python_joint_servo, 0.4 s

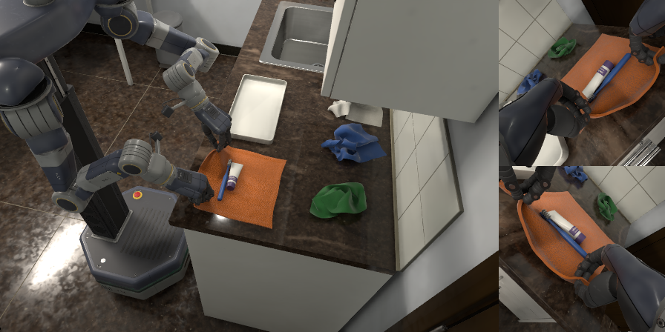R joints 46 4 -49 125 11 -88 -8, 418 -156 926, 6 2 -100, 96 27 7, 3, tips 17 42 120, 23 60 124, 6 61 123, -10 40 59, -21 39 54. L joints 29 53 -84 118 22 -90 57, 429 18 960, 7 -2 -100, -96 28 -7, 0, tips 17 -44 122, 24 -55 125, 5 -52 124, -11 -43 56, -22 -41 51. Torso joints 604. Base. Camera 658 -655 1761, -11 61 -79, 97 23 3
right.servo_j([0.799, 0.072, -0.849, 2.190, 0.186, -1.530, -0.140])
right.gripper.move(0.003)
right.move_thumb(0.017, 0.042, 0.120)
right.move_index(0.023, 0.060, 0.124)
right.move_middle(0.006, 0.061, 0.123)
right.move_ring(-0.010, 0.040, 0.059)
right.move_little(-0.021, 0.039, 0.054)
left.servo_j([0.513, 0.930, -1.460, 2.053, 0.390, -1.566, 1.000])
left.gripper.move(0.000)
left.move_thumb(0.017, -0.044, 0.122)
left.move_index(0.024, -0.055, 0.125)
left.move_middle(0.005, -0.052, 0.124)
left.move_ring(-0.011, -0.043, 0.056)
left.move_little(-0.022, -0.041, 0.051)
torso.move(0.604)
base.move(0.000, 0.000, 0.000)

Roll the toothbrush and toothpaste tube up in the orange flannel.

right.servo_j([0.789, 0.093, -0.853, 2.177, 0.190, -1.527, -0.120])
right.gripper.move(0.000)
right.move_thumb(0.017, 0.047, 0.119)
right.move_index(0.022, 0.055, 0.123)
right.move_middle(0.006, 0.055, 0.123)
right.move_ring(-0.010, 0.041, 0.057)
right.move_little(-0.021, 0.040, 0.052)
left.move_thumb(0.018, -0.062, 0.114)
left.move_index(0.021, -0.044, 0.121)
left.move_middle(0.005, -0.044, 0.119)
left.move_ring(-0.011, -0.043, 0.055)
